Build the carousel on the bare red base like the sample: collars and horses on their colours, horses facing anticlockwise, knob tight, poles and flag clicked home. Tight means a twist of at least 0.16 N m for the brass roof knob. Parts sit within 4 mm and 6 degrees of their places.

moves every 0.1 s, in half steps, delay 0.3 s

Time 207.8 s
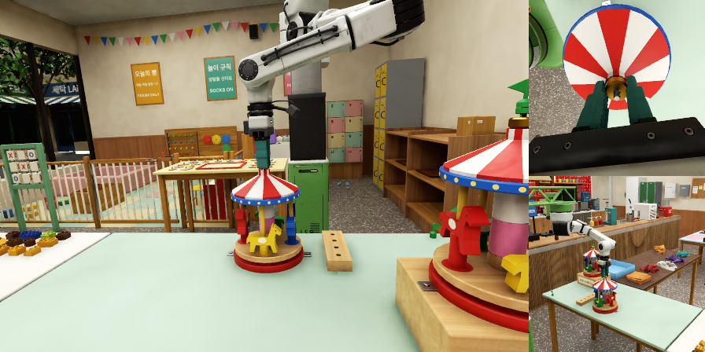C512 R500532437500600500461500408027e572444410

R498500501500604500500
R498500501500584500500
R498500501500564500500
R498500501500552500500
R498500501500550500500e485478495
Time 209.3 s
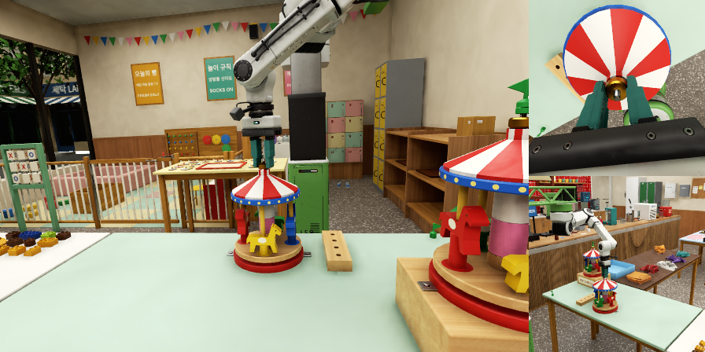C512 R500532437500600500410500543027e562428407

R500500500500498500513
hold
hold
hold
hold
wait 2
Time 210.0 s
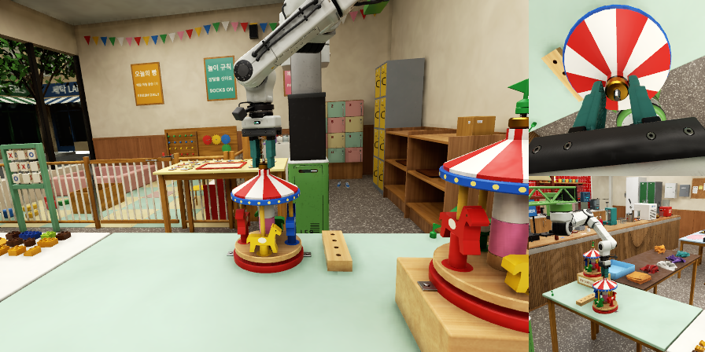C512 R500532437500600500409500542040e562428407

hold
Re508512502
Re525534502
Re540554510
Re545564514
R499498503e540568517
Re536566519
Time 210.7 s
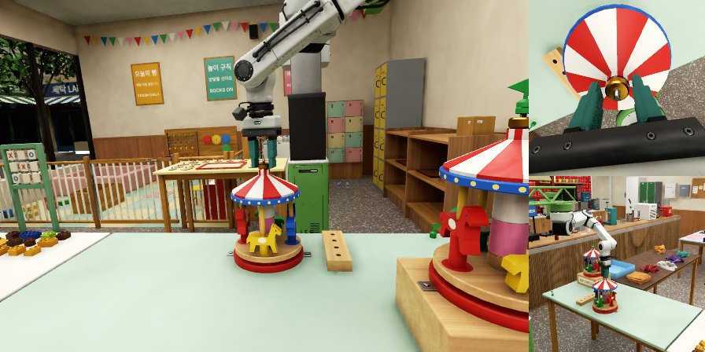C512 R500532437500600500409500542040e566435408

Re533566521
R500486500e525544517
R500460500
R511446502500486500500
R531450504500462500500
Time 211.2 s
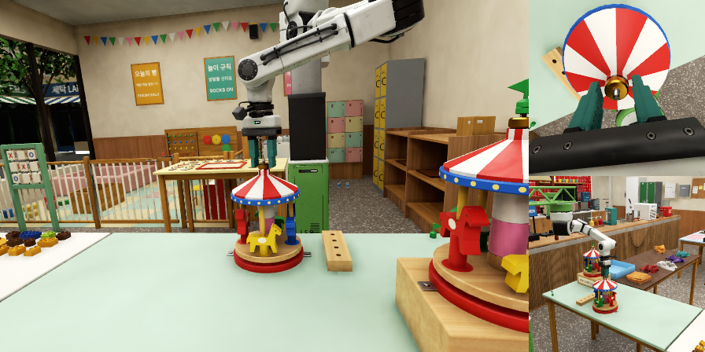C512 R500532437500600500409500542040e575451413

R557472506500438500500
R573498510500418500500
R584518512500404500500
R587528512500400500500
R586532511500400500500
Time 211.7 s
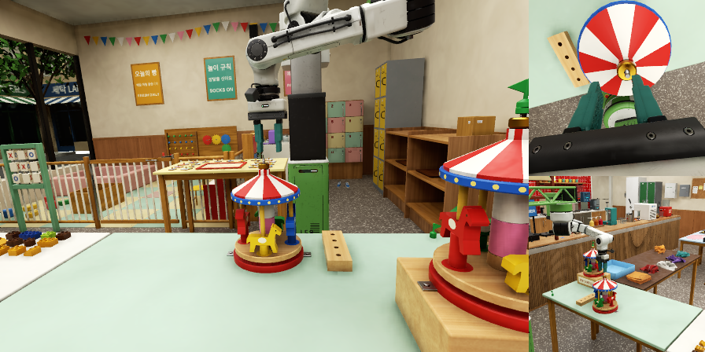C512 R508522438500600500401500510040e589449420

R586534511502402499500
R586534511502402499500
R584534512500402500500
R584536512499402498500
R587538512501402497500
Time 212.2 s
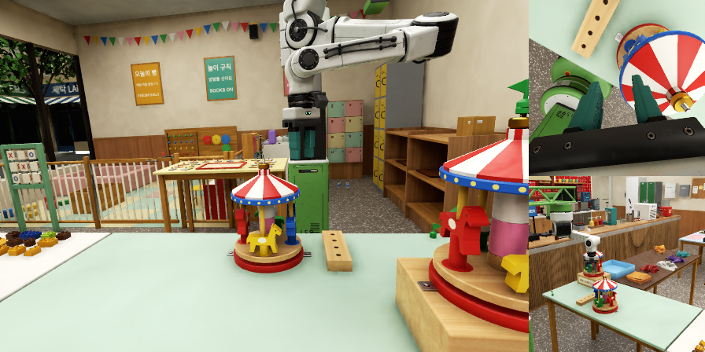C512 R531530440499600500431500428040e615458447

R586538511502400499500
R586538511500400500500
R586540511500402500496
R586542511500402500500
R586540511500402500500
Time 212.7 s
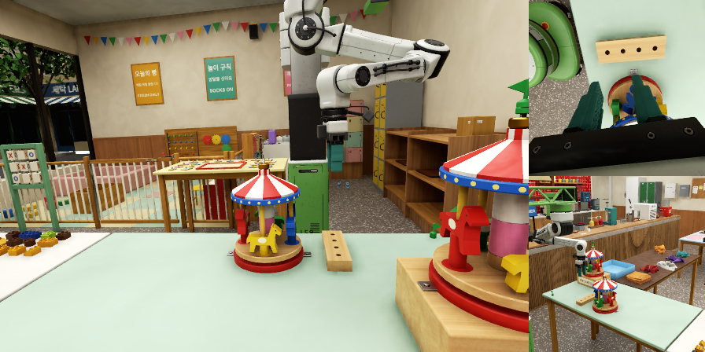C512 R554540443500600500515500401040e627465483

R586540511501402497500
R586542511501402497500
R586544511500402500500e460544588
R586544511500402500500
R586544511500402500500
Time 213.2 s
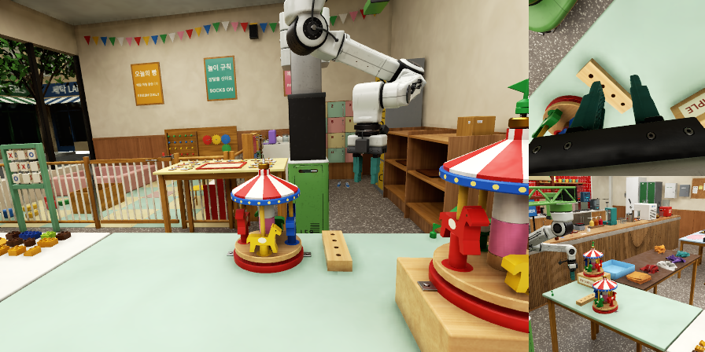C512 R576551446500600500587500451036e623473512

R586546511499402498500
R586546511499402498500
R586548511500402500500
R586548511502402499500
R583550510502404499500
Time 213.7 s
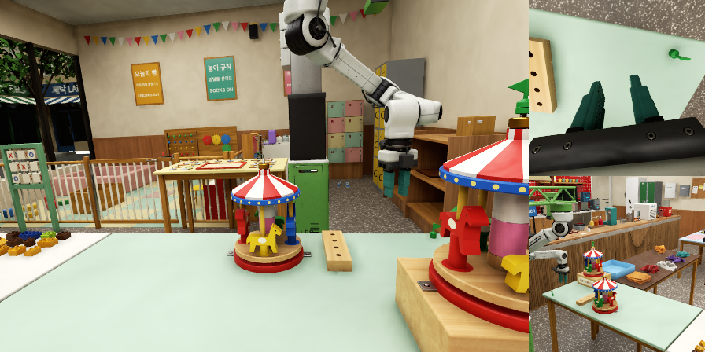C512 R599563448500600500592500539036e611486529

R579550511499408498500
R566546510499424498500
R547538505501446497500
R526526500500470500500
R512512500500488500500
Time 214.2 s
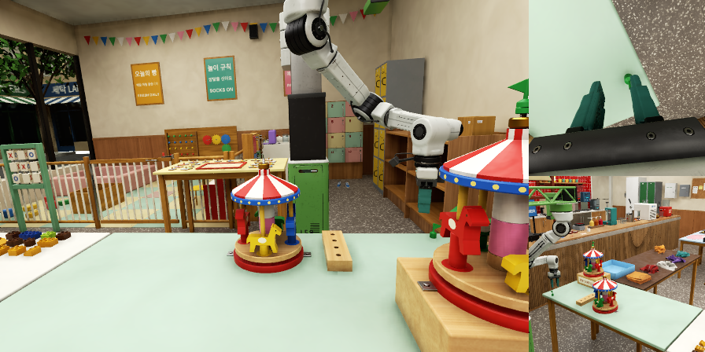C512 R621576451499600500530500596036e601498528

hold
hold
hold
R500518500
R500536500
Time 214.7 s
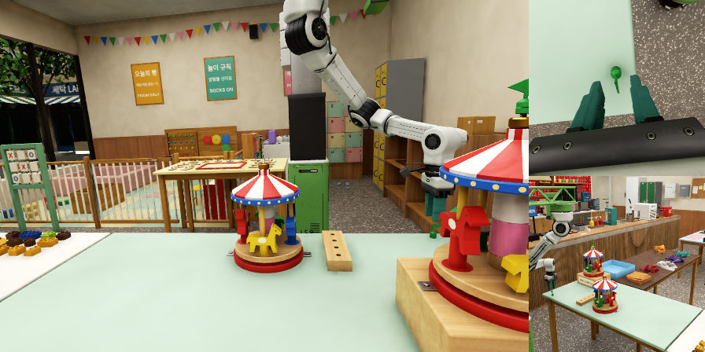C512 R626581451499600500510500599036e599500526

R500550500500502500500
R502554499499502498464
R500550500
R500538500
R500520500
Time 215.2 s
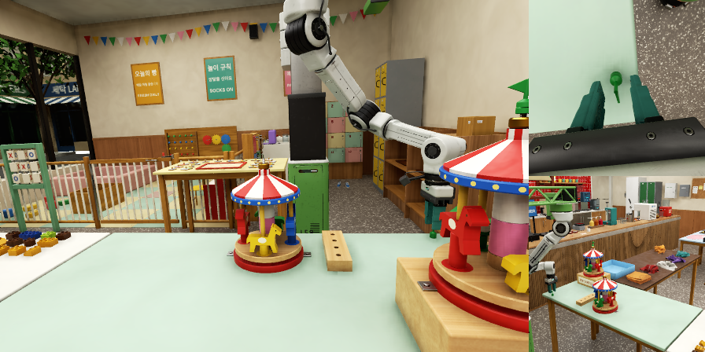C512 R627591451500600500511500599036e597503523

hold
hold
hold
hold
hold
hold
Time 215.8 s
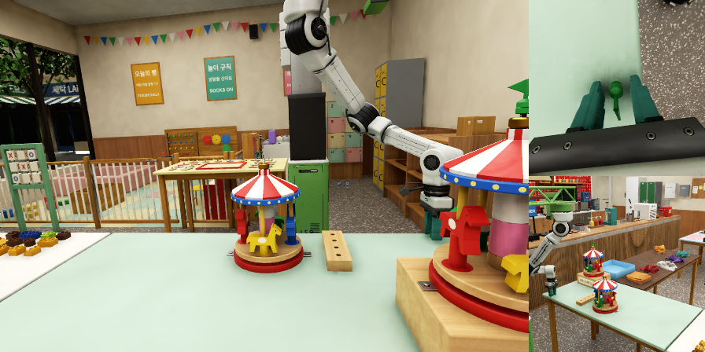C512 R627596451500600500511500599036e596505522

hold
R498476501e511488510
R496450501500504500500
R475434498500520500500
R445430493501538502500
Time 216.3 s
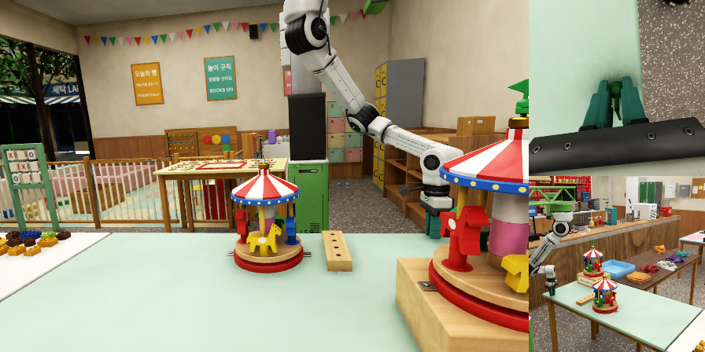C512 R626594451500600500511500599017e597504522

R420430490501558502500
R402430490501570502500
R391432487500576500500
R390434486500580500500
R389436487501580502500
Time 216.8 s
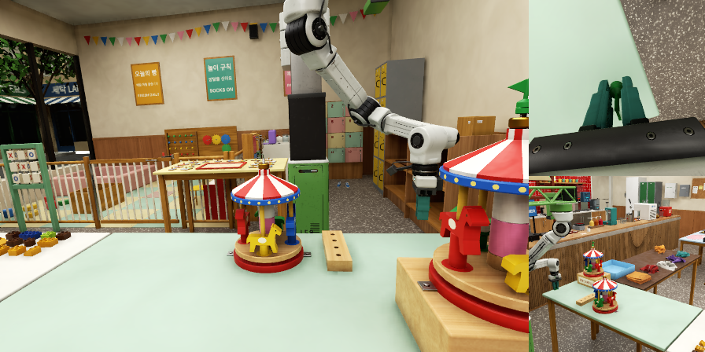C512 R611576450500600500549500587017e602496529

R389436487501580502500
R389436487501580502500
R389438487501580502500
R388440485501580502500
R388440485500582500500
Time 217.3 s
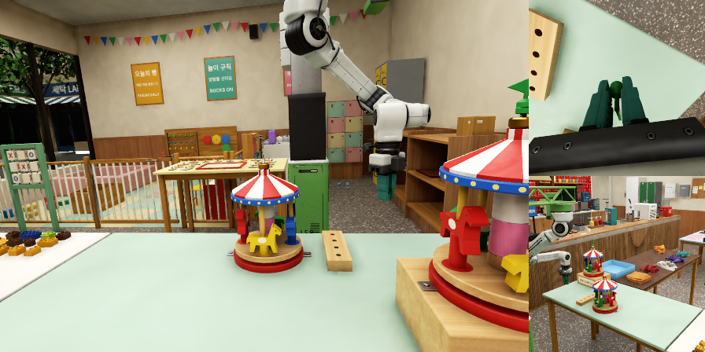C512 R582559446500600500594500533017e612488523

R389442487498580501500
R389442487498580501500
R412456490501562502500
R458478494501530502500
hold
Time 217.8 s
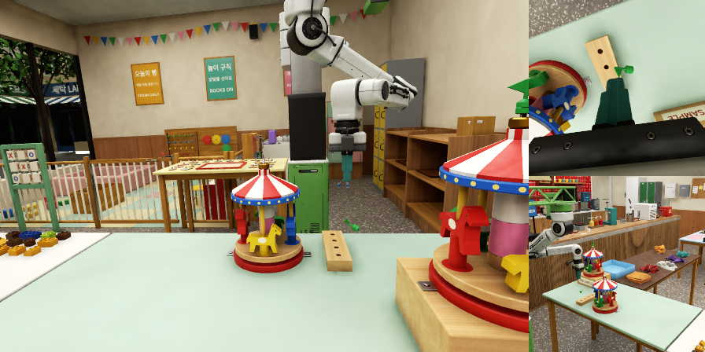C512 R552543443500600500592500460000e618485493

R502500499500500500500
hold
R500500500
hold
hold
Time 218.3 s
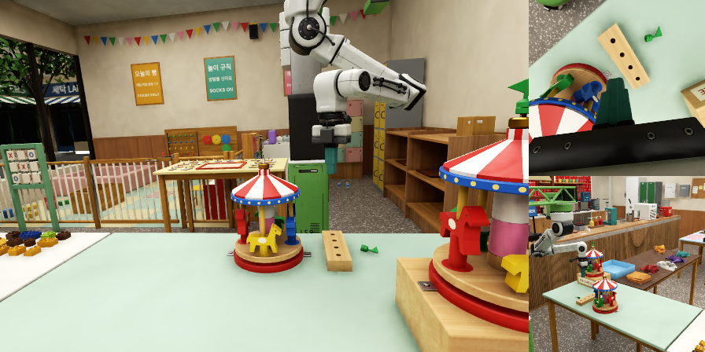C512 R547540442500600500585501448000e617485486

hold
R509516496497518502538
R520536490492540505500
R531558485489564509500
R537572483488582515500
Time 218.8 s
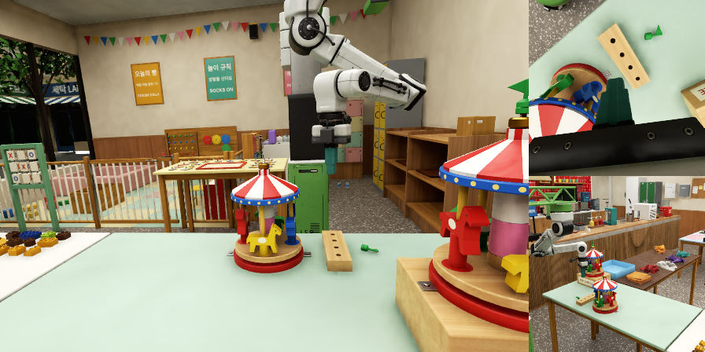C512 R547542442499600500583501444000e618484486

R542578484489588517500
R542578484490586518500
R537572488493582519500e514454462
R536566489498576518500e507468455
R536562489499572517500
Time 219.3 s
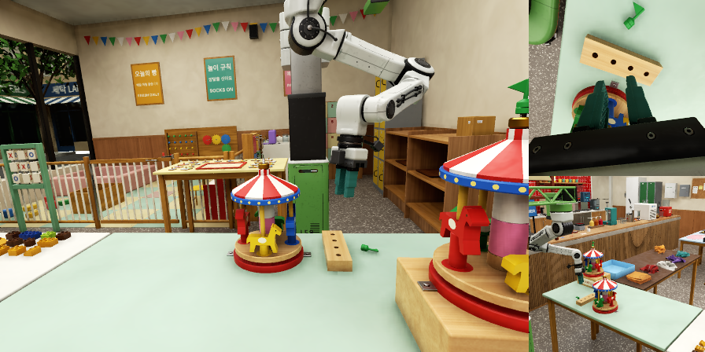C512 R557560438484599496527501404035e626470488

R535562491502572518500
R534562494504572517500
R527550494502558513500e479544485
R519534497501542509500e481546503
R512518500501524504500e487530506
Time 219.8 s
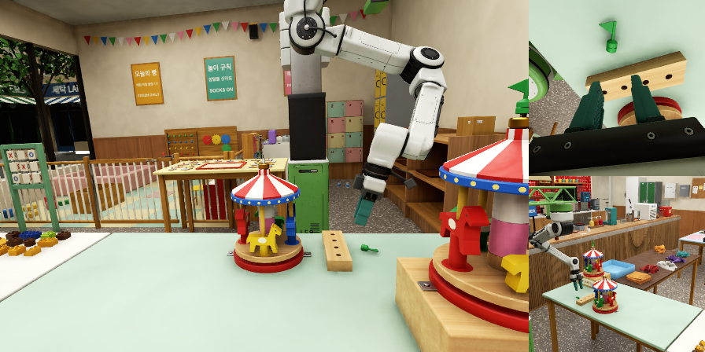C512 R566577435471595513462501408038e624469477

hold
hold
hold
R498516501e491520508
R498532501500502500500e482542516
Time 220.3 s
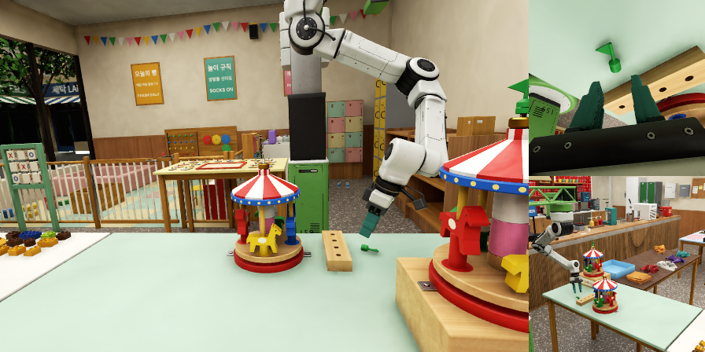C512 R569582435470593519444499417038e621475477

R498540501e475552521
R499540498500500500462e473550520
R500540500e475538509
R500534500e481526500
R500520500
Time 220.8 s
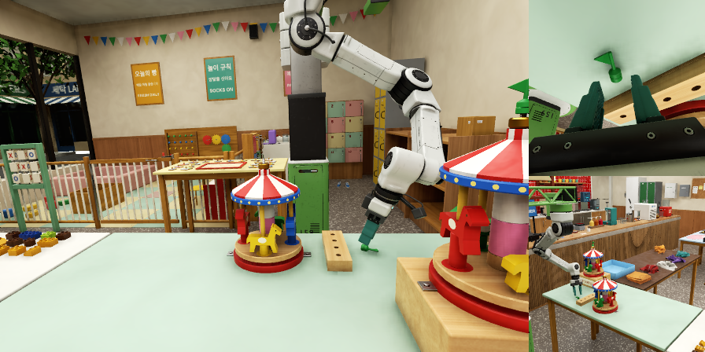C512 R569590435470593520444500417038e617485481

hold
hold
hold
hold
hold
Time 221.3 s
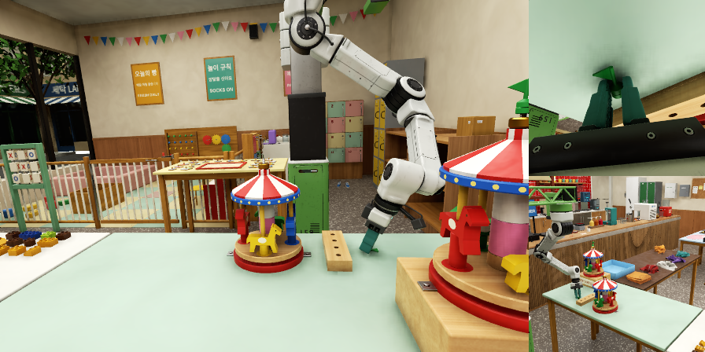C512 R569595435470593520444500417017e614488481

hold
R500476500
R500450500502500499500
R500432500
R496424501499496498500
R479412497493478486500e530458524
R461406492488460474500e525462520
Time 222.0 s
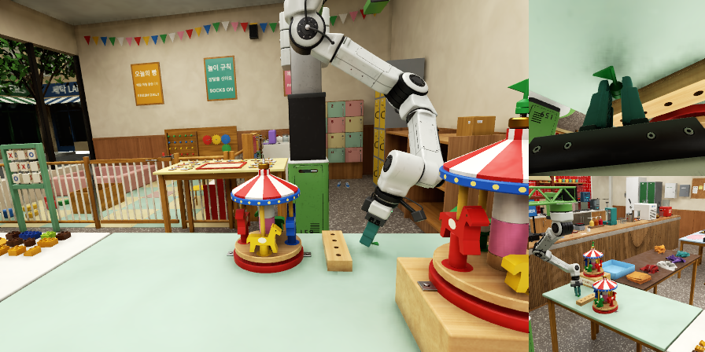C512 R569586435471594520444500417016e618483482

R451414491488452467500e514474496
R452428493489450464500e500492474
R451436494491448461500e485516455
R446434494496442457500
R442432495498436453500
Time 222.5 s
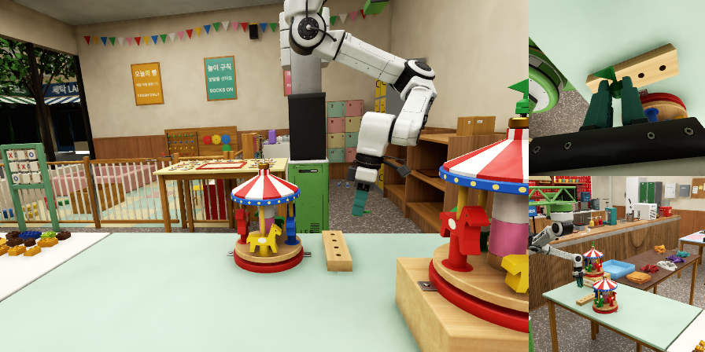C512 R559564433489599504473501404016e622476483

R444438498504438455500
R450446504509444458500
R454454506512450464500e419530398
R452456507516452466500e425476367
R446450509520446465500e422436348
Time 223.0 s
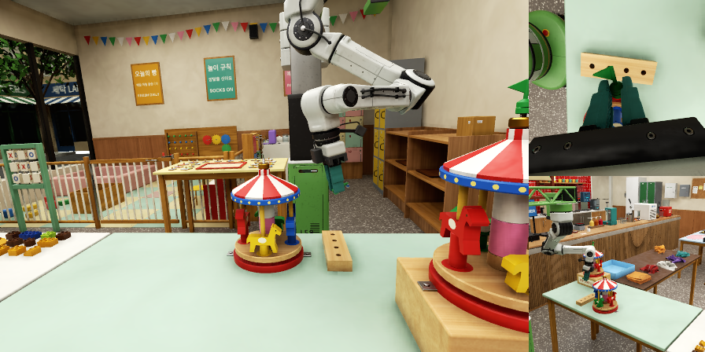C512 R546547432526596507526500404016e607488461

R439444509525440462500e415432362
R428440511533434462500e408446393
R418436513541426464500e413450414
R409434514549422468500e426446431
R402436511555420474500e443450449
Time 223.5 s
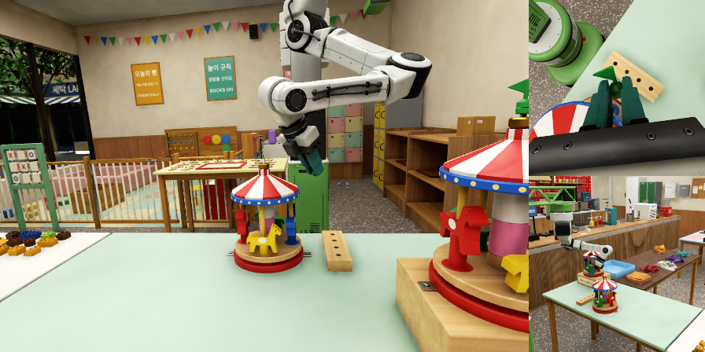C512 R531534435543579543570501429016e585476427

R400446508555420481500e466474474
R402460504554422488500e489522505
R425486502543440496500e500548522
R458516501526464500500
R482524502510484501500
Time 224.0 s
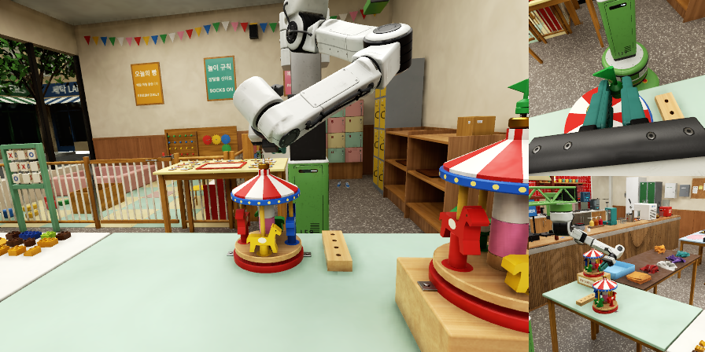C512 R505519438509539592600500490016e571469417

R496514501503494501500
R500504500
hold
hold
R501500502498502501500
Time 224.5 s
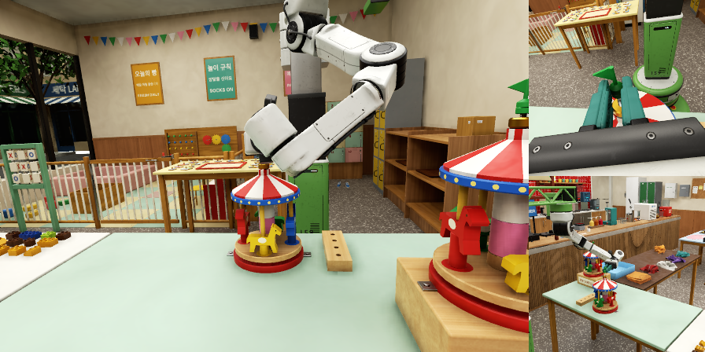C512 R500522438493527596600500507016e571476420

R500504500493506500500
R501508497490510499500
R501512497
R500512500498504501500
R499512503
R501510502
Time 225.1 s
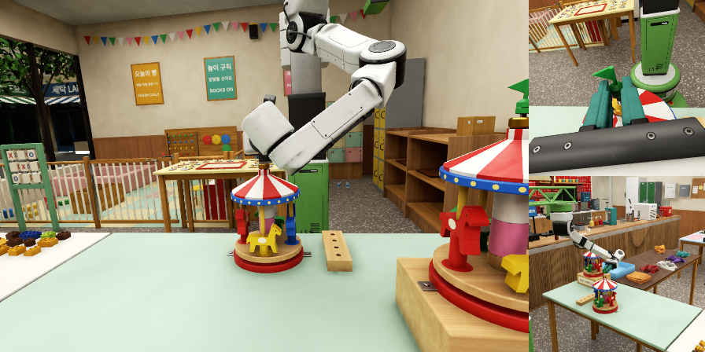C512 R500523437498532595600500502016e569475419

hold
R500500500
hold
hold
R500504500
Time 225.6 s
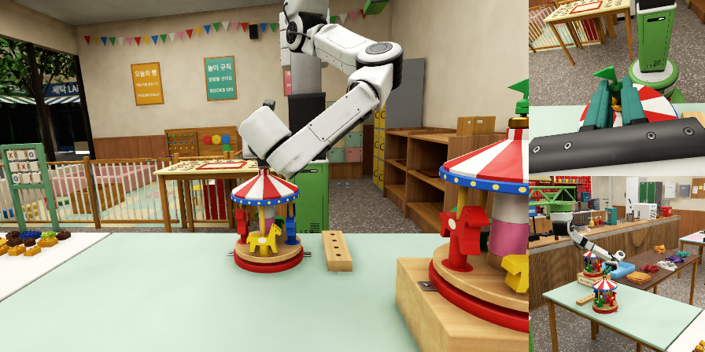C512 R500525438498532595600500502016e568476419

R500508500
R500510500
R500516500
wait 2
R500504500
R501496502
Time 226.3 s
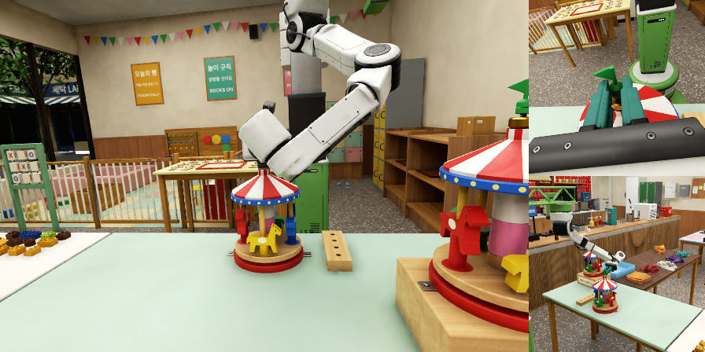C512 R500526437498530595600501501016e567477419

hold
hold
R500494500
hold
hold
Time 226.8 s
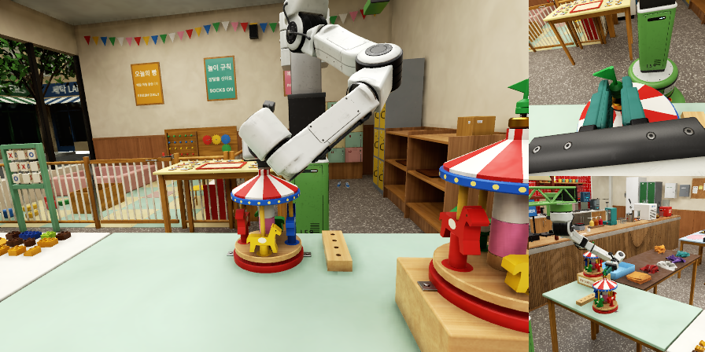C512 R500526437498532595600500502016e568476419

R500498500
R500500500502500499512
hold
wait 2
R501500502
hold
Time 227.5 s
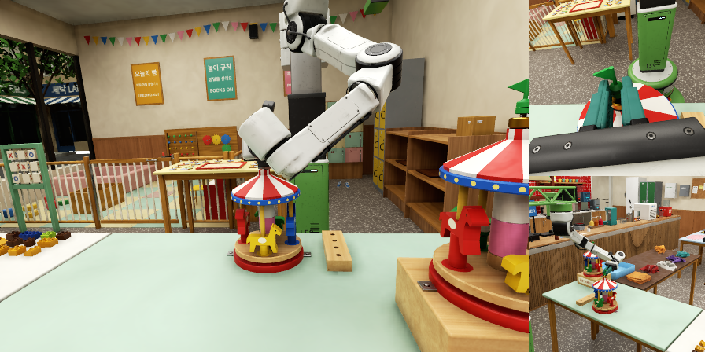C512 R500526437498532595600499502023e568476419

hold
hold
R500496478e489488490
R501490454
R502480444
R500472452
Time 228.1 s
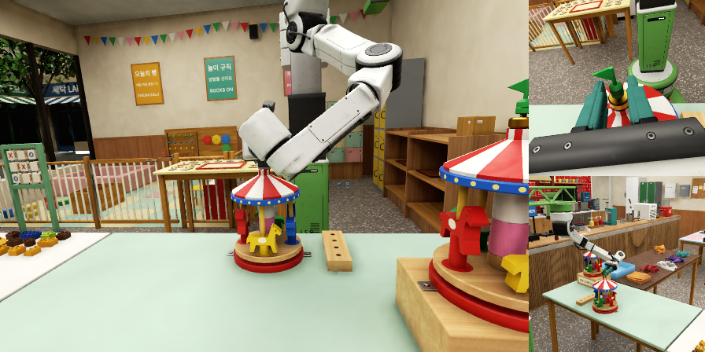C512 R500526436498532595600500502028e567476418

R500462471
R501458490
R501470502
hold
R500498500
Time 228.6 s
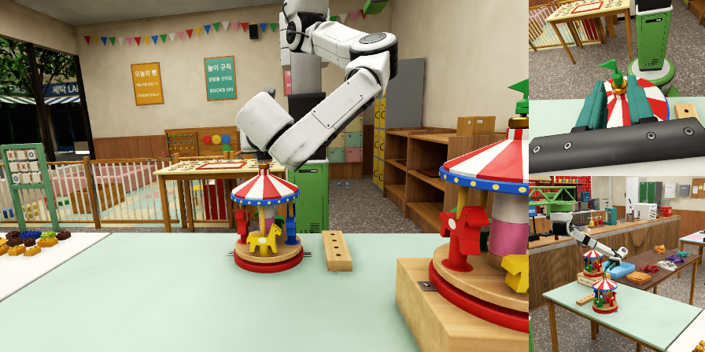C512 R500518426498532595600499502028e565471415

hold
hold
R500474500501500502500e508480495
R499446503499500503500e516470492
R502426506e524466494
R503422519500500500540e531468499
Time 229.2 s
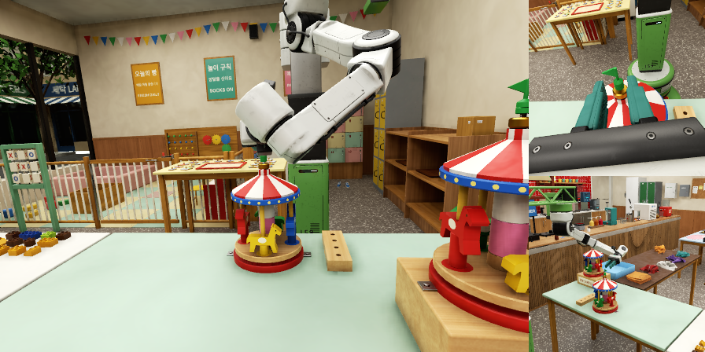C512 R500516426498532595600500502028e566469415

R509440561500500500540e549482513
R514464606500500500540e564500528
R519484631503500501540e565516537
R518496634503500501540e558520538
R518502629500500500540
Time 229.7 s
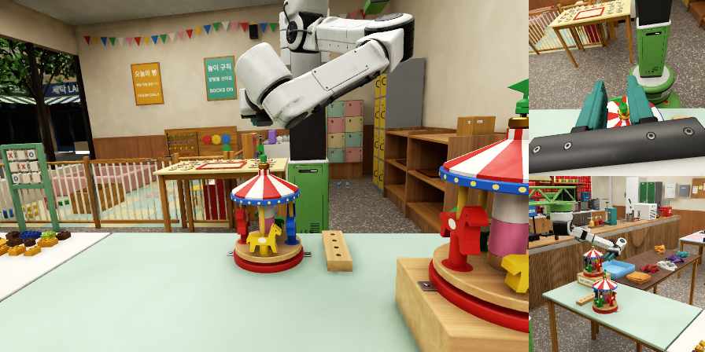C512 R501499435498533594600501502028e577463417

R516504619500500500540
R511504591501500502540
R508504559503500501532
R505502530
R502500511500500500500
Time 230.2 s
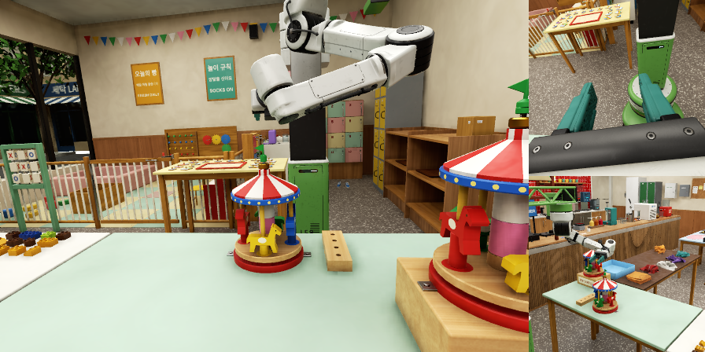C512 R506498468498532595600501501066e589468426

hold
hold
hold
hold
hold
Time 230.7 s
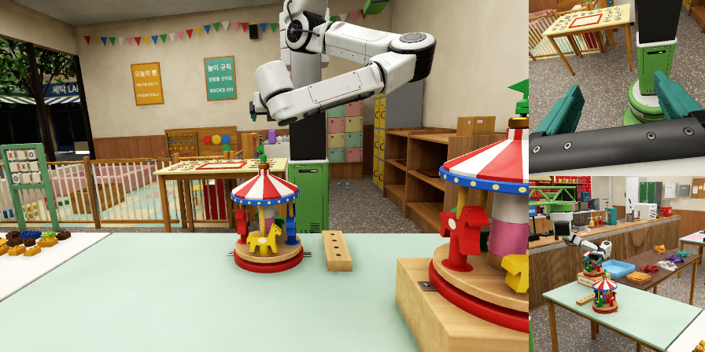C512 R507499473498532595600501501094e590469427

hold
hold
hold
hold
hold
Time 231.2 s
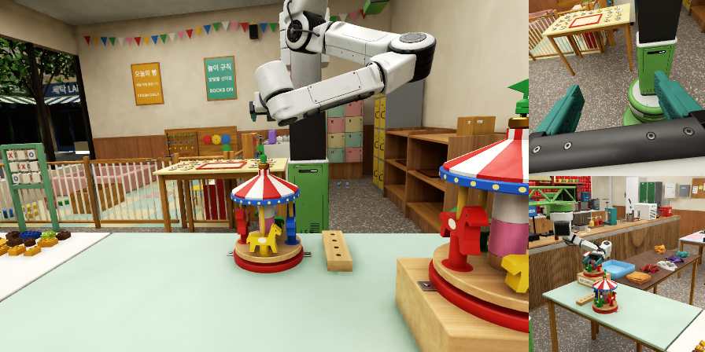C512 R507499473498532595600501501094e590469427

hold
hold
hold
hold
hold
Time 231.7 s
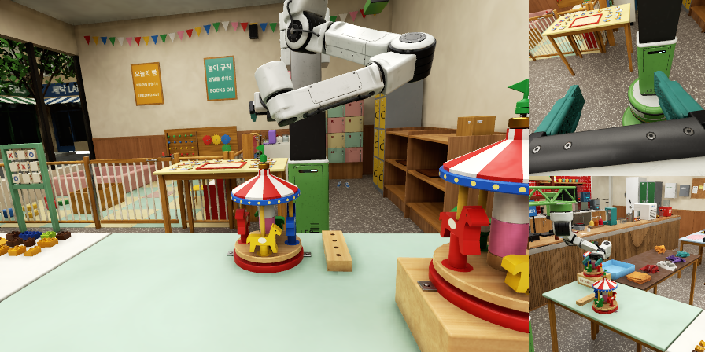C512 R507499473498532595600501501094e590469427

done
